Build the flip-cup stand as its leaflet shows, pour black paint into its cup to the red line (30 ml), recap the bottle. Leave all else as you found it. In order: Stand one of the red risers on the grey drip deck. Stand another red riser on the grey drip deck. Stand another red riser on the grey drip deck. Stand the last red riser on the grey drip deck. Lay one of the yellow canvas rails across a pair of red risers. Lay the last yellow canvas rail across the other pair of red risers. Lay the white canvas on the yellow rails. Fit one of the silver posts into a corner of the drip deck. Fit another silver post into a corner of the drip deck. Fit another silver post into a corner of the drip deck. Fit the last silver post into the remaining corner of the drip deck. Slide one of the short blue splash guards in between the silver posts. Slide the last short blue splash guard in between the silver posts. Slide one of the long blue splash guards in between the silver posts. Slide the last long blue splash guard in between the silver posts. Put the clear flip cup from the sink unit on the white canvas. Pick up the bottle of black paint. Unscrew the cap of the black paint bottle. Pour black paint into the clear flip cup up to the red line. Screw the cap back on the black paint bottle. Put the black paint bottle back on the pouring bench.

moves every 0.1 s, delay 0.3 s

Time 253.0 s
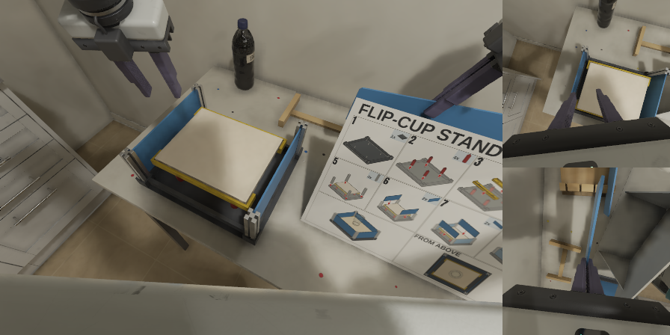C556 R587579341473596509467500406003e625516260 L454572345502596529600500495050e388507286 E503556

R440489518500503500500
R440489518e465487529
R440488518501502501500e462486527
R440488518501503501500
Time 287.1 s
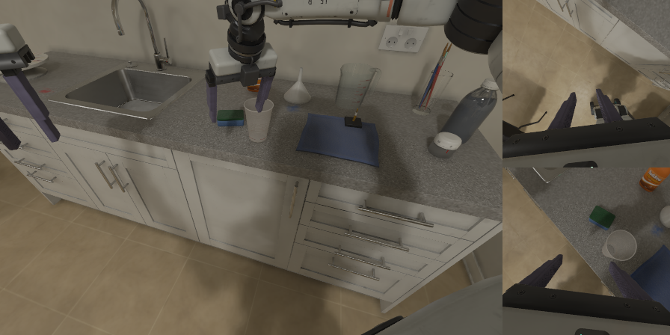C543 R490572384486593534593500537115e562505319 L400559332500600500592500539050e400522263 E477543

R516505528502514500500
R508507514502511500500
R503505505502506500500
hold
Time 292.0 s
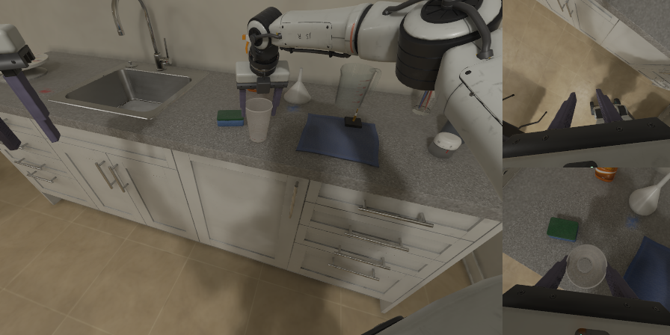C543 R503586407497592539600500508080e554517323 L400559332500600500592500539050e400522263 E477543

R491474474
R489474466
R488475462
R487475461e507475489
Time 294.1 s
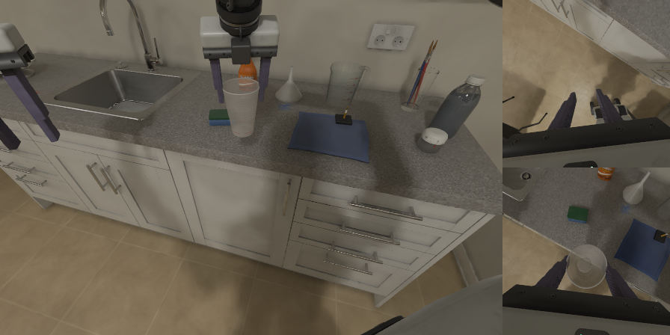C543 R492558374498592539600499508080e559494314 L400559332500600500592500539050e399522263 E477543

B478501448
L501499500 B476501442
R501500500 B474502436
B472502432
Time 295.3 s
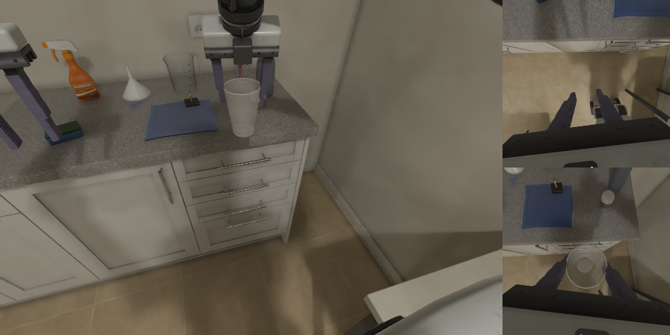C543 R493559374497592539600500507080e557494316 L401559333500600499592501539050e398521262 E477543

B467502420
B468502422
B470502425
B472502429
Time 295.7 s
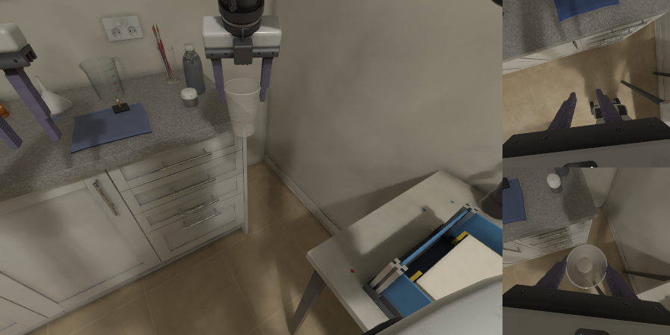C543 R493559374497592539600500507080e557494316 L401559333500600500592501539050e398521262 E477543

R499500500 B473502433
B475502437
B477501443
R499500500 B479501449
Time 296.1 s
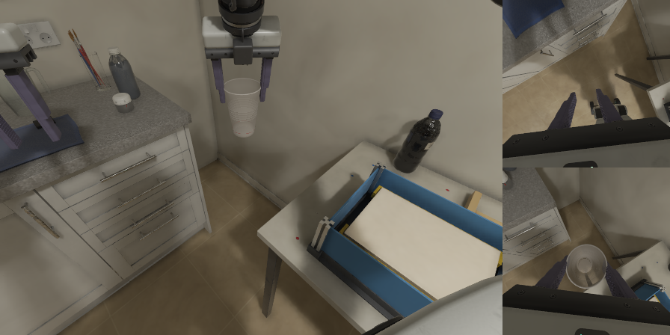C543 R493559374497592539600500507080e558494316 L401559333499600500592501539050e399521263 E477543

B481501455
R499500500 L499500499 B484500461
B488500469
R499501500 B491500476
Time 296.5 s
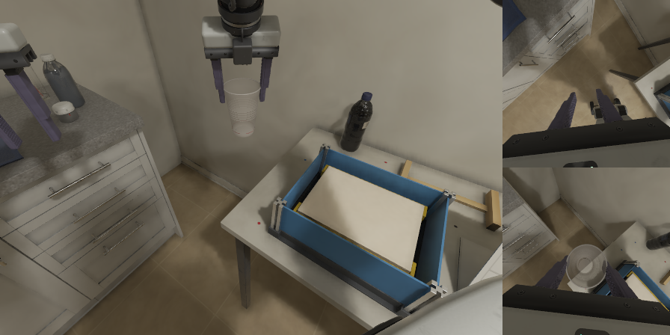C543 R493558374497592539600500507080e559494315 L401559333499600500592501539050e399521263 E477543

B493500483
R498500500 L498501499 B496500491
hold
hold
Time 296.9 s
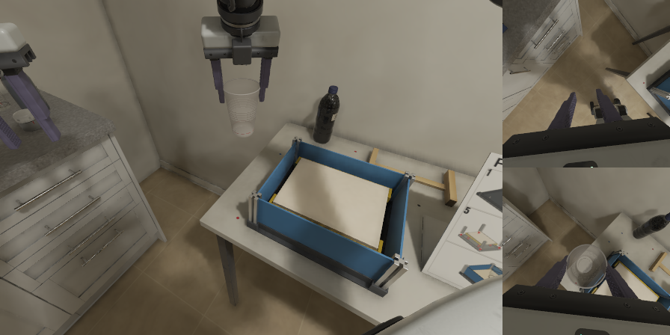C543 R492559374497592539600500507080e560494314 L401559332499600500592501539050e399521263 E477543

hold
R501500500500499500500
hold
hold
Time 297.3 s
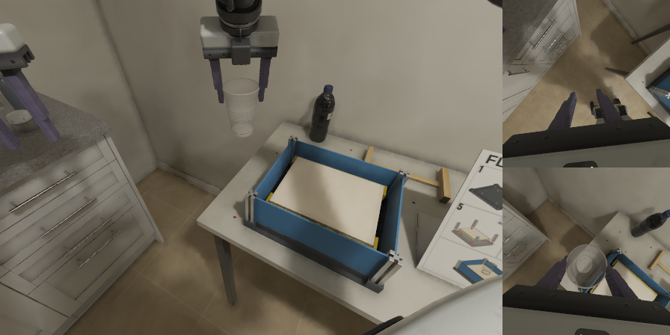C543 R492559374498592539600500507080e560494313 L400559332500600500592500539050e400522263 E477543

hold
R510504496500503500500
R521509491500506500500
R533514487500510500500
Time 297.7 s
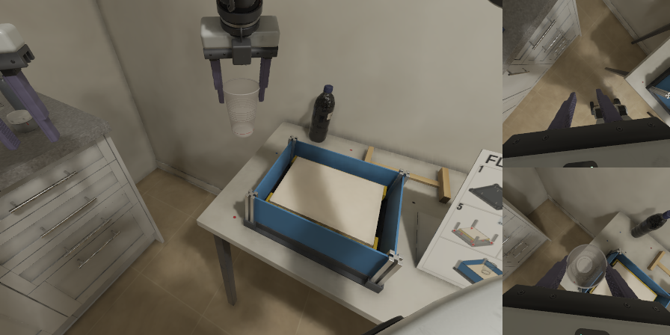C543 R492559374497592539600500508080e561494313 L400559332500600500592500539050e400522263 E477543

R542518483500512500500
R546521480500513500500
R547521480499514500500e538513495
R548521480499515500500e539521497
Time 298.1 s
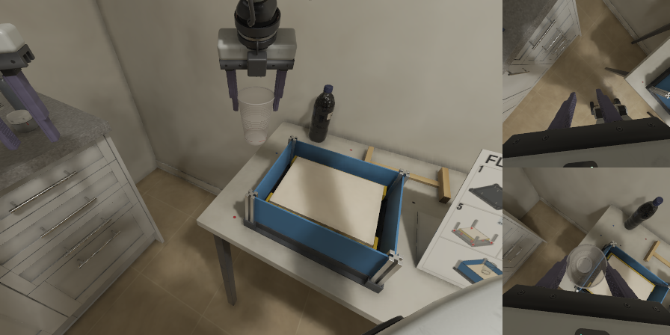C543 R503563370501592539600500497080e568494312 L401559332500600500592500539050e400522263 E477543

R548521480499515499500e538523495
R548521480499514499500e536521491
R547521480499514499500e535526491
R544519481500513500500
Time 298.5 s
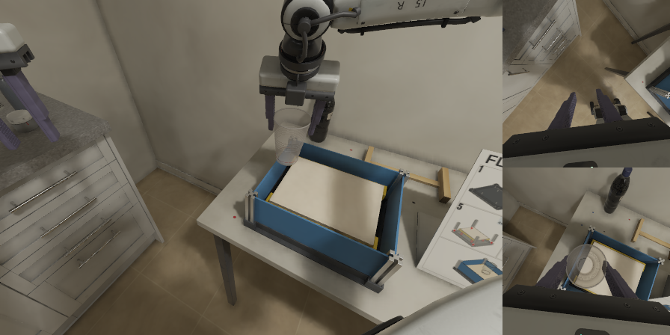C543 R524573361509592538597501476080e585500309 L400559332500600500592500539050e400522263 E477543

R539518483500512500500
R528513488500509499500e521521491
R517507493499505499500
R508504497499503499500
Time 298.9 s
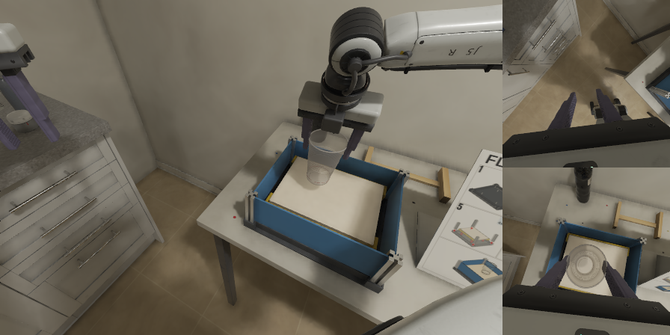C543 R544581352516592536590501457080e602510305 L400559332500600500592500539050e399522263 E477543

R502501499
R500500499
hold
hold
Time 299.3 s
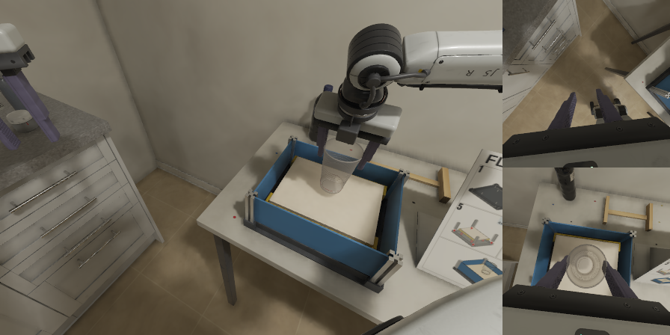C543 R550584350519592534587500450080e608517302 L400559332500600500592500539050e400522263 E477543

hold
R500502500
R500505500
R500506499
R500506499
R500506500
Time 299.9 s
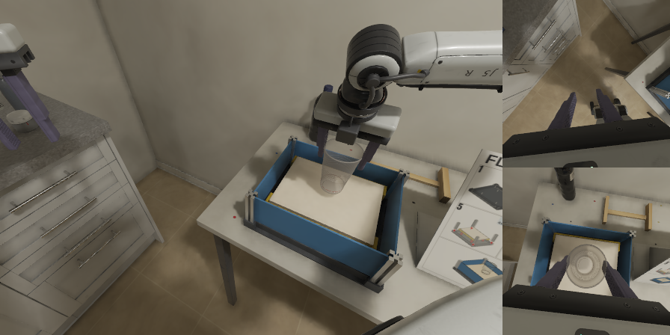C543 R550585350520592534587500450080e608517302 L400559332500600500592500539050e400522263 E477543

R500506500
R499505499
R499505499
R500505500
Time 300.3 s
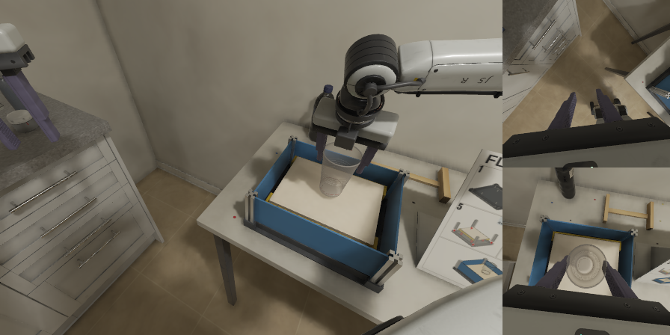C543 R550587349520592534587500450080e608518302 L400559332500600500592500539050e400522263 E477543

R500506500
R500506500
R500504500
R500500500
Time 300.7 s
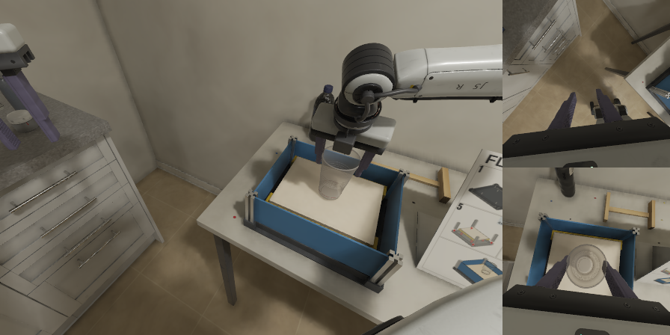C543 R550590349520592534587500450080e608518303 L400559332500600500592500539050e400522263 E477543

hold
hold
hold
hold
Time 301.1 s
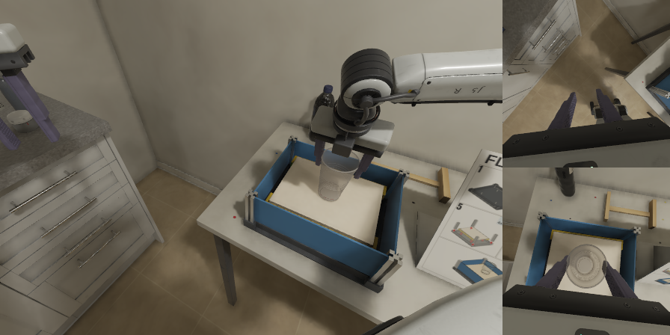C543 R550591349520592534587500450080e607519303 L401559332500600500592500539050e400522263 E477543

hold
R500500501500500500535
hold
hold
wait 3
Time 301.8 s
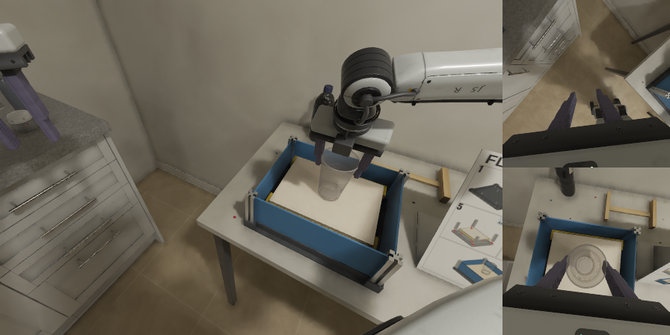C543 R550591349520592534587500450080e607519303 L400559332500600500592500539050e400522263 E477543

R500498500
R500489500
R500478500
R500468499
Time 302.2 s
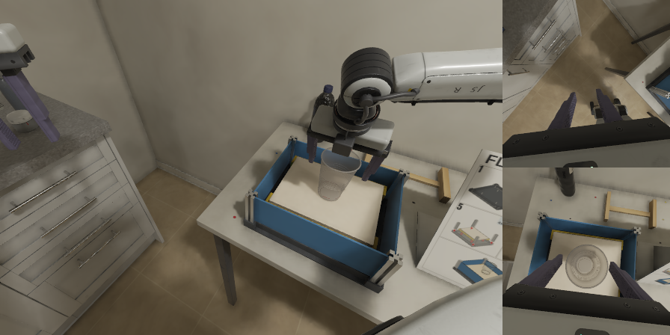C543 R550591349520592534587500450115e607519303 L400559332500600500592500539050e400522263 E477543

R500463500
R500470500
R500481500
R500491500500500500500
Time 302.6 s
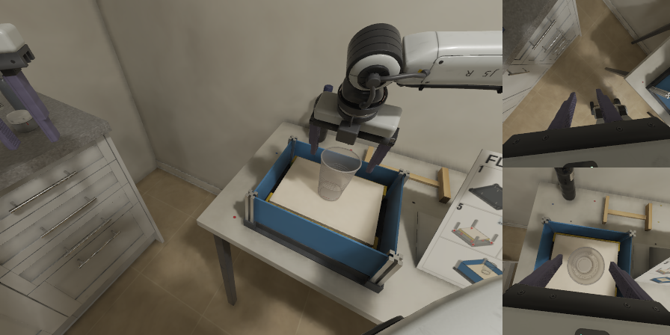C543 R550582349519592534587500450115e608517302 L400559332500600500592500539050e400522263 E477543

hold
hold
hold
B500500495
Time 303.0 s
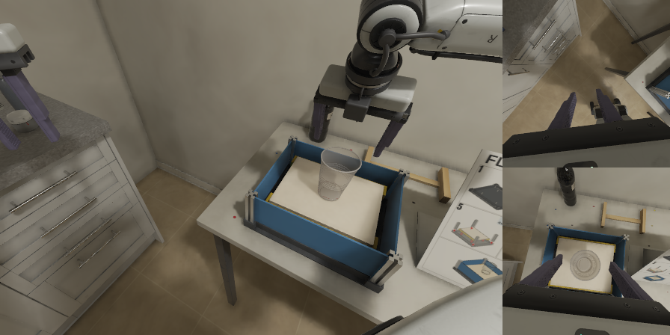C543 R550572349519592534587500450115e608514301 L400559332500600500592500539050e400522263 E477543

B500500481
R501500500 B500500463
R502501500 L502500501 B500500450
R502501500 L502500501 B500500445
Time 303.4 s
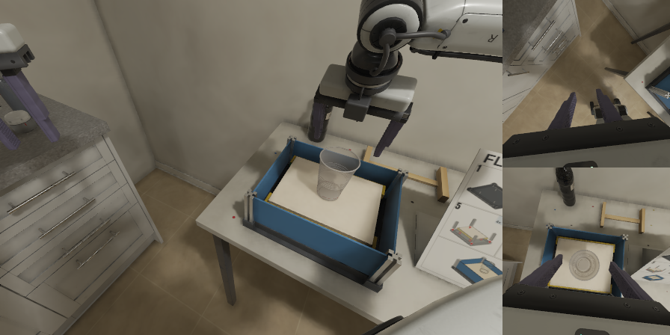C543 R550572349519592534587500450115e607514302 L400559332500600500592500539050e399522263 E477543

R501500500 B500500450
B500500463
B500500482
R498500500 B506500494
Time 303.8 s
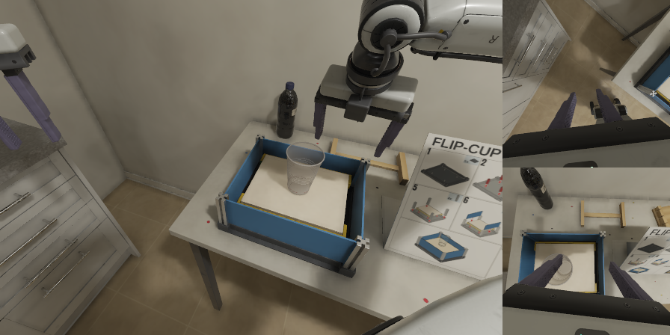C543 R550573349519592534587500450115e606514303 L401559332500600500592500539050e399522261 E477543

L498500499 B518500495
B533500489
B545499482
B554499478
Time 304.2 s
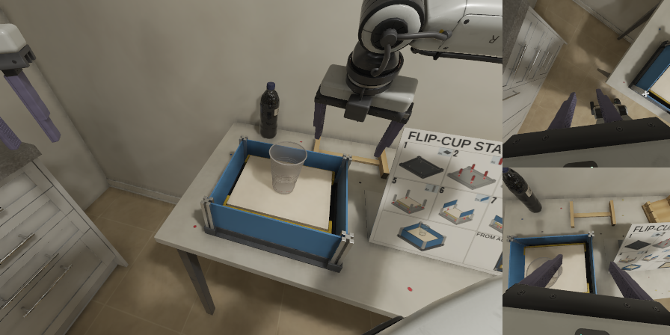C543 R550572349519592534587501450115e608515301 L401559333499600500592501539050e400522263 E477543

B558499476
L500500501 B558499477
B554499478
B546499481
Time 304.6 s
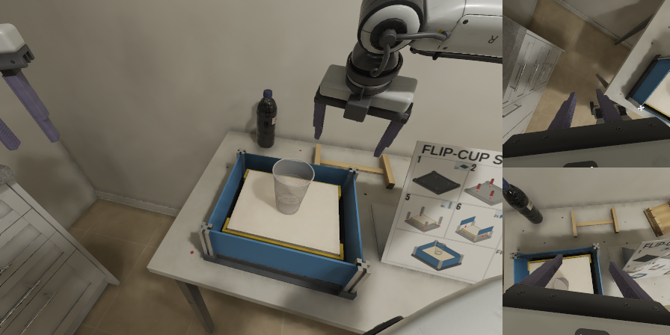C543 R550573349519592534587500450115e608514299 L400559332500600500592500539050e400522259 E477543

B535499486
B521499492
hold
hold
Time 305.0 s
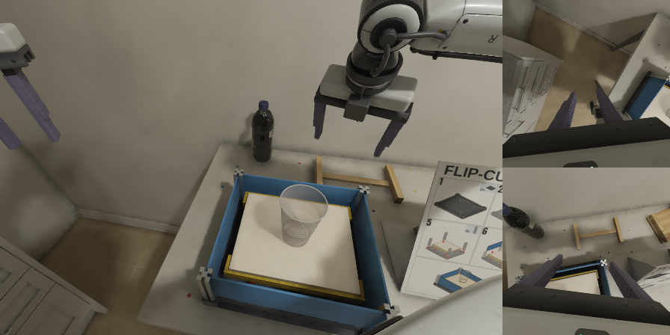C543 R550573349519592533587500450115e608514299 L401560332500600499592500539050e401521261 E477543

hold
hold
hold
hold
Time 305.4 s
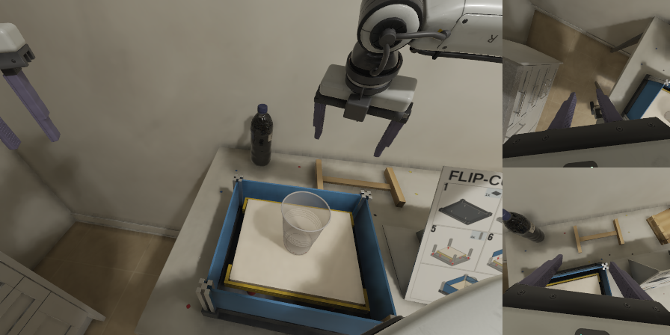C543 R550573349519592534587500450115e608514301 L401559332500600500592500539050e400522264 E477543

L500500499
hold
hold
hold
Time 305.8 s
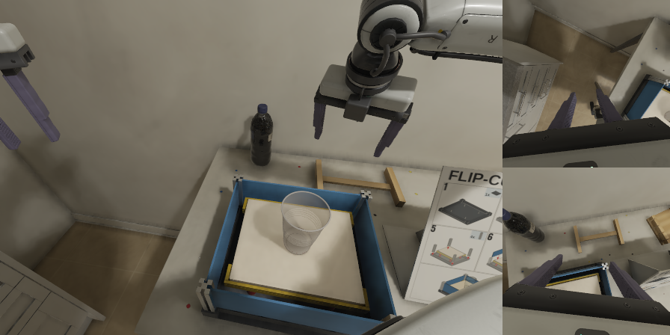C543 R550573349519592534587500450115e608514301 L400559332500600500592500539050e400522264 E477543

R494503506502500499497
R486506513503500498500
R476510522505501497500
R469513529507501496500
R464515534509501495500
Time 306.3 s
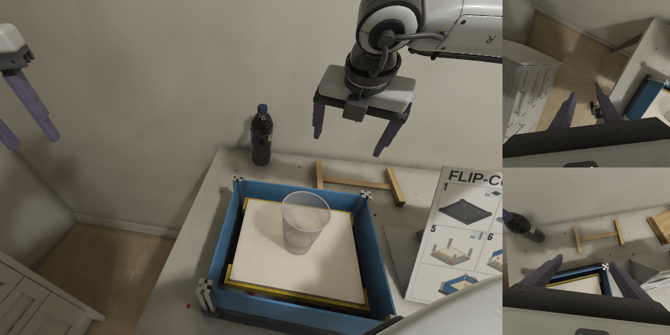C543 R549573350520592535587500450115e607514302 L400559332500600500592500539050e399522263 E477543

R461516538510501495500e447495526
R459517539511500495500e443498523
R458517539511500495500
R458517539510500495497
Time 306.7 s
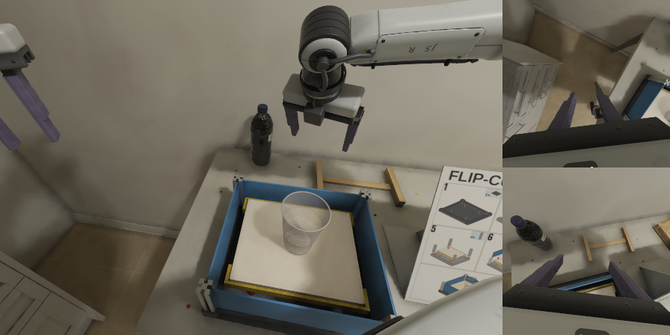C543 R537578362527587542585499448112e590510312 L400559332499600500592501539050e400522263 E477543

R459518538510501495500
R460521537510501495500
R463524535510500494500
R472527527510500494500
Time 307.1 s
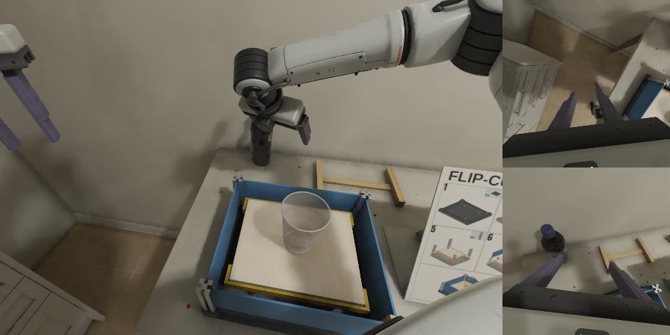C543 R519586379535577554585499447112e564512321 L400559332499600500592501539050e400522263 E477543

R481528519510500495500
R490523511508499496500
R496515505505499498500
R499507502
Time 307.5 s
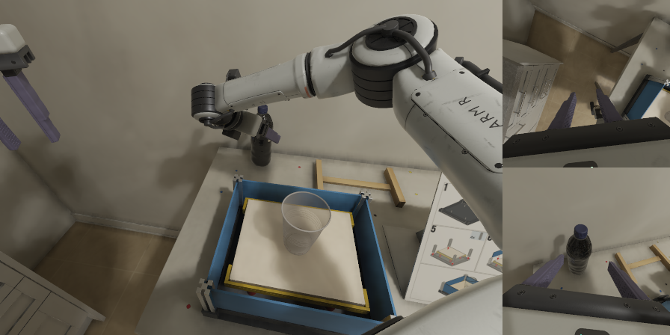C543 R504597393543565562583499444109e539524323 L400560332500600500592500539050e400522263 E477543

R500502501501500500500
hold
hold
hold
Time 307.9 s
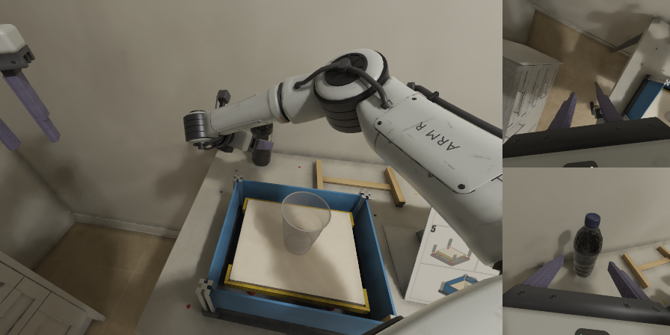C543 R501604396545559567583500445109e532531322 L400559332500600500592500539050e400522263 E477543

R504505507
R508511514500499500500
R512517520e505520502 Le500499500
R514519523
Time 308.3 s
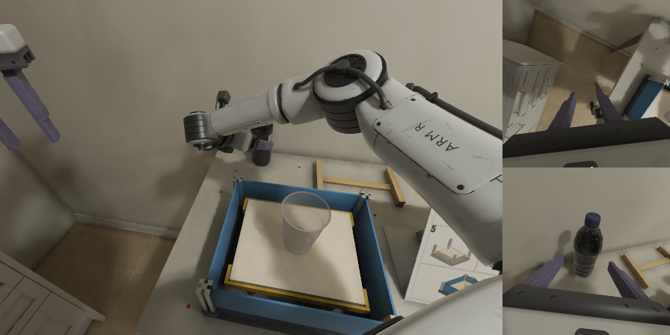C543 R501604396545558568583500445109e532532322 L400559332500600500592500539050e400522263 E477543

R516520524
R514518522
R510514516
R506508510
